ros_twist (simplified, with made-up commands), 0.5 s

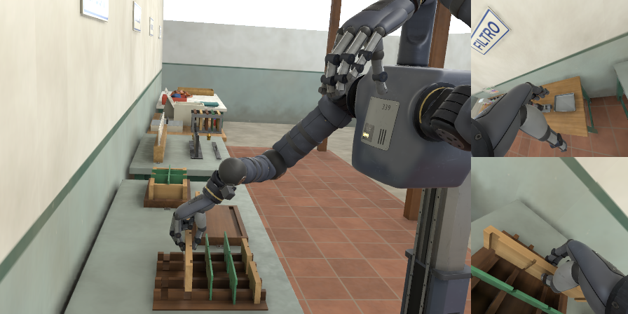R 541 -147 938, 1 -1 -100, 99 -17 1, 11, tips 16 32 124, 24 58 126, 6 58 125, -9 40 62, -19 36 57. L 396 359 1392, 0 0 -100, -95 -31 0, 96, tips 15 12 123, 21 -106 124, 4 -106 125, -13 -107 122, -28 -104 102. Camera 773 1024 1436, -28 -94 -21, -96 27 6

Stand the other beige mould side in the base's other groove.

right_twist: {linear: {x: -0.042, y: -0.064, z: 0.103}, angular: {x: 0.00, y: 0.02, z: 0.58}}
right_gripper: {position: 0.000}
right_thumb: {thumb_x: 0.000, thumb_y: 0.000, thumb_z: 0.000}
right_index: {index_x: 0.000, index_y: 0.000, index_z: 0.000}
right_middle: {middle_x: 0.000, middle_y: 0.000, middle_z: 0.000}
right_ring: {ring_x: 0.000, ring_y: 0.000, ring_z: 0.000}
right_little: {little_x: 0.000, little_y: 0.000, little_z: 0.000}
left_twist: {linear: {x: 0.000, y: 0.000, z: 0.000}, angular: {x: 0.00, y: 0.00, z: 0.00}}
left_gripper: {position: 0.096}
left_thumb: {thumb_x: 0.000, thumb_y: 0.000, thumb_z: 0.000}
left_index: {index_x: 0.000, index_y: 0.000, index_z: 0.000}
left_middle: {middle_x: 0.000, middle_y: 0.000, middle_z: 0.000}
left_ring: {ring_x: 0.000, ring_y: 0.000, ring_z: 0.000}
left_little: {little_x: 0.000, little_y: 0.000, little_z: 0.000}
